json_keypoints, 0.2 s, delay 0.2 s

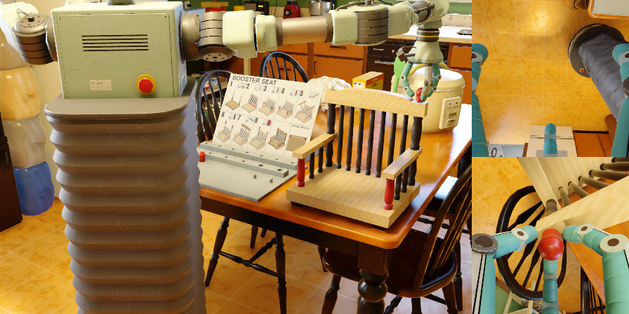R 220 -792 340, -1 0 -100, 100 -4 -1, 36, tips 0 -26 146, 22 13 146, -23 13 146. L 511 253 465, 0 0 -100, 0 -100 0, 142, tips 0 82 147, 71 -41 147, -71 -41 147. Base. Camera -1219 -295 712, 93 2 -36, 2 -100 -2
{"right": {"points": [220.5, -792.2, 460.4, 192.0, -791.2, 340.5, 247.6, -793.6, 340.2], "thumb": [0.0, -26.1, 146.1], "index": [22.0, 12.7, 145.8], "middle": [-22.5, 12.8, 145.7]}, "left": {"points": [511.4, 253.0, 584.8, 511.2, 172.1, 464.7, 511.2, 334.2, 464.9], "thumb": [0.0, 82.0, 146.6], "index": [71.1, -41.0, 146.5], "middle": [-71.1, -41.1, 146.5]}, "base": [0.0, 0.0, 0.000]}

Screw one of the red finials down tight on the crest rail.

{"right": {"points": [220.4, -792.5, 466.1, 205.2, -818.4, 346.1, 234.8, -766.8, 346.0], "thumb": [0.0, -27.6, 146.3], "index": [23.6, 13.4, 146.8], "middle": [-23.7, 13.5, 146.7]}, "left": {"points": [511.2, 253.2, 584.4, 511.0, 172.2, 464.4, 511.0, 334.3, 464.5]}, "base": [0.0, -0.1, 0.000]}
